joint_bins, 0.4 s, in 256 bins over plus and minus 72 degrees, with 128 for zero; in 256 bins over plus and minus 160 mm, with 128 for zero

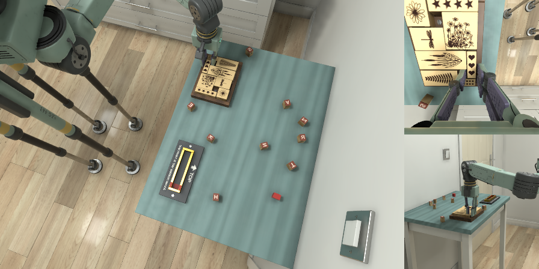R joints -69 95 81 119 81 95 59, 640 67 45, 0 0 -100, -94 33 0, 23. Torso joints 620. Base. Camera 656 -459 832, -5 30 -95, 100 -1 -6

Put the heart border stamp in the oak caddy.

128 129 126 127 126 129 128 49 128 128 128 128
